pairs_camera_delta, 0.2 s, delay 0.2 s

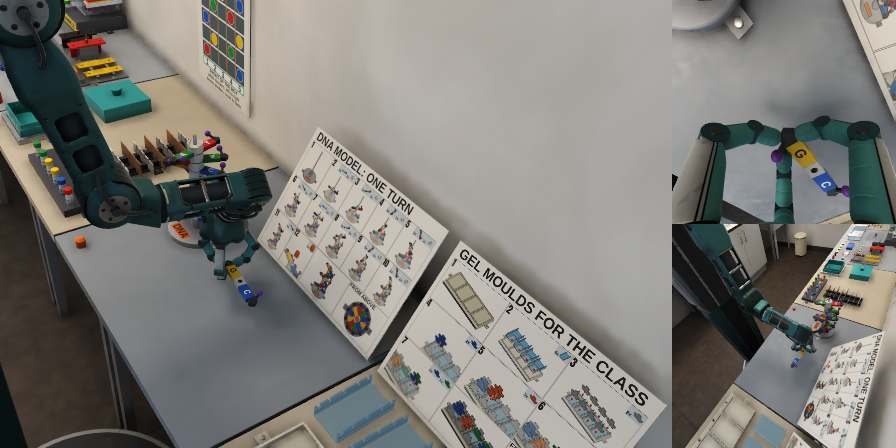R -230 94 1434, -7 80 59, 83 37 -41, 19, tips 0 -13 135, 19 11 136, -16 9 136. Base. Camera 1016, 8 -79 -61

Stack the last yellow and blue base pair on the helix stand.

position x=+9 y=-86 z=-7 rotation rx=-0.6 ry=+6.4 rz=+4.8 grip=-15 thumb thumb_x=+0 thumb_y=+1 thumb_z=-1 index index_x=-6 index_y=-3 index_z=-3 middle middle_x=+5 middle_y=-3 middle_z=-4 | base forward=+0 left=+0 turn_left=+0.0
